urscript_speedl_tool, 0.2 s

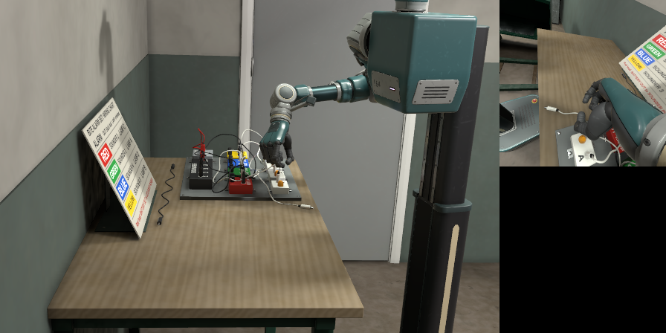R 118 495 1638, 27 95 -17, -53 0 -85, 9, tips 17 30 106, 18 64 108, 6 43 74, -10 40 66, -21 39 60. Base. Camera 591, 1 29 96, 100 -3 0

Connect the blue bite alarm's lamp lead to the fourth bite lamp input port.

speedl(in_tool([0.086, 0.009, 0.182, 0.25, 0.47, -0.59]), a=5)
rq_move(231)
set_thumb([0.000, 0.000, 0.000])
set_index([0.000, 0.000, 0.000])
set_middle([0.000, 0.000, 0.000])
set_ring([0.000, 0.000, 0.000])
set_little([0.000, 0.000, 0.000])
set_base([0.000, 0.000, 0.00])
